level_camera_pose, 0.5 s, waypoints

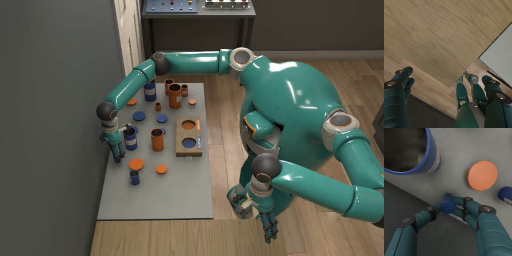R -298 1074 914, 0 100 0, 60 0 -80, 16, tips 0 -18 144, 12 16 145, -12 15 145. L 189 892 519, 0 100 0, -59 0 81, 126, tips 0 75 145, 12 -74 147, -12 -74 147. Base. Camera 1119, 1 71 70, 100 -1 0
R426768478500600500560500420016t500500500i500500500m500500500 L547723380500600500441500581126t500500500i500500500m500500500 B500500500

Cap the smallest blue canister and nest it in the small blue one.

R429759473500600501560500420003t500518493i500485495m500486495
